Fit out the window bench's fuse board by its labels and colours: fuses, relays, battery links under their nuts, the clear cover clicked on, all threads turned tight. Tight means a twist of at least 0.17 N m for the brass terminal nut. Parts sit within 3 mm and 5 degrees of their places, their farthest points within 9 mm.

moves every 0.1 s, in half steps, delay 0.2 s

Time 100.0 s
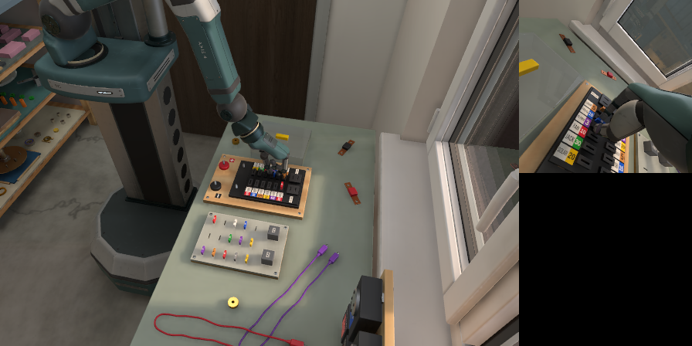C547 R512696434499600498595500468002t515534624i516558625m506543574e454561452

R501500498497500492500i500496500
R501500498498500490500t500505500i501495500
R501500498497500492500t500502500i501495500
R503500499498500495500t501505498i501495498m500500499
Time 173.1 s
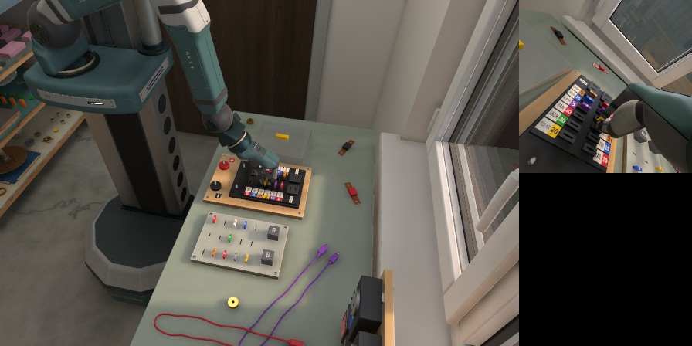C547 R506695425503600498595496468000t514539624i516556626m506544568e451560441

Rt500499500i500499500
Rt500498500i500502500
Rt500496500i499504500
hold
hold
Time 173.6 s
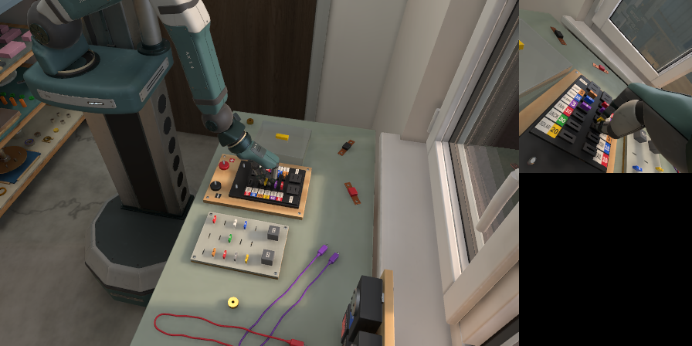C547 R506695425503600498595496468000t514538624i516556626m506544568e451560441

R500500500i500502500
hold
Ri500502500
hold
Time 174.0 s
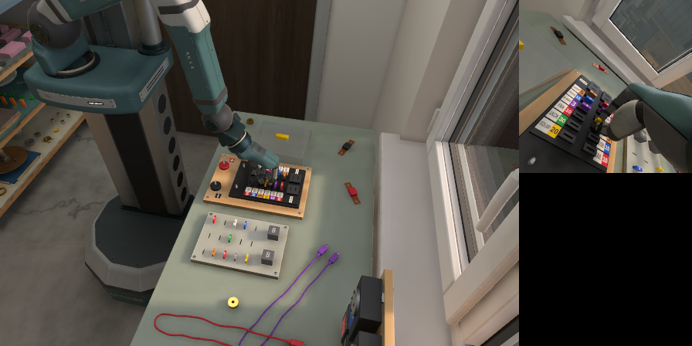C547 R506696425503600498595496468000t514536624i516559626m506544568e451560441

Rt500501500
Rt501500500m500500502
Ri500499500m500499503
R500500500m500499504
Rm500499503
Ri500499500m500500502
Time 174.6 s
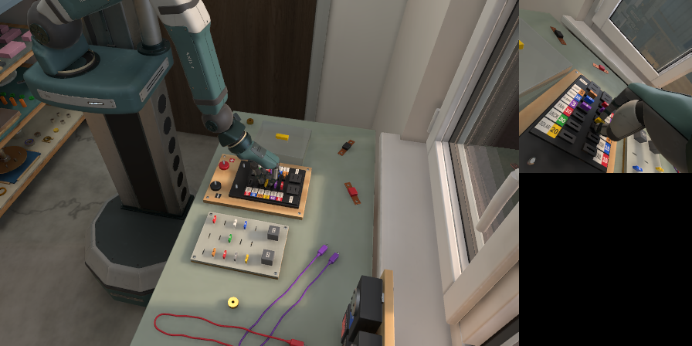C547 R506696425503600498595496468001t515536624i516560626m507544570e451560441

R501496498m500500502
hold
hold
hold
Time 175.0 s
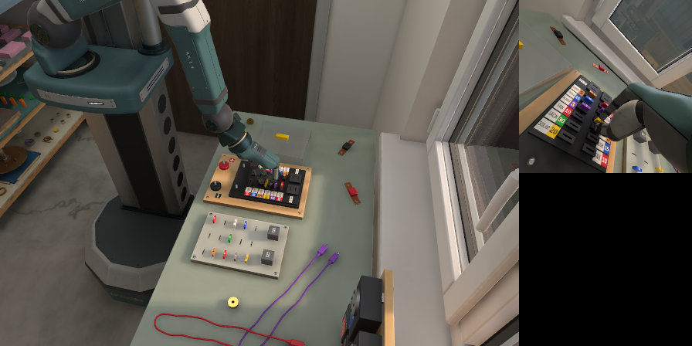C547 R506695425503600497595496468001t515535624i516559626m507543573e451560441

R499500502499500493500t500503501i500494500m500500501
R497500501496500489500
R497500501497500492500t500504500i501493499
Rt500504500
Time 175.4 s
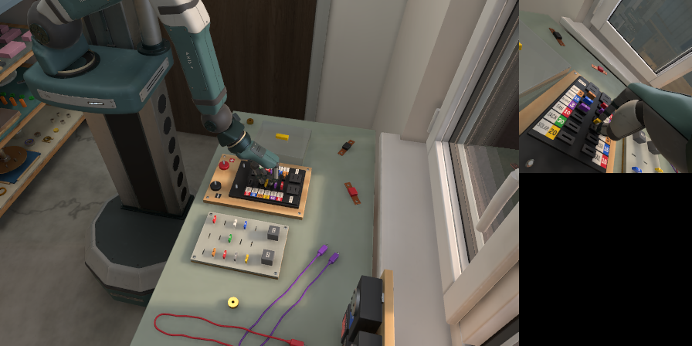C547 R506695425507600496594492468000t515537625i516556626m507543574e452560441

Rt501505498i501494498m500500499
Rt501509497i501491497m500500497
R500500500t502512496i502489496
R500494500t501511496m500500497
